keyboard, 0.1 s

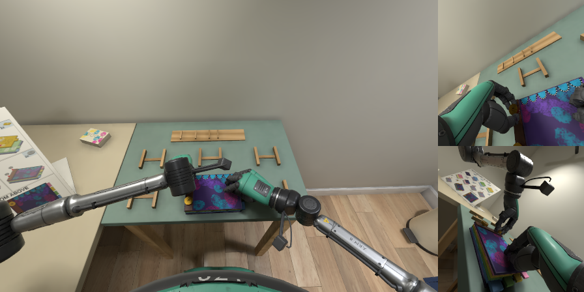R 32 529 265, -55 75 35, -65 -66 38, 0, tips 14 50 121, 23 53 126, 3 53 127, -13 47 122, -27 49 109. L -94 520 296, 0 100 0, 29 0 -96, 15, tips 16 -30 124, 24 -61 125, 6 -59 124, -10 -40 63, -21 -39 57. Base. Head 0 48. Camera 565, 0 77 64, 100 0 0

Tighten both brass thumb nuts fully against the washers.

L> e6 x15 ring 0 0 -1
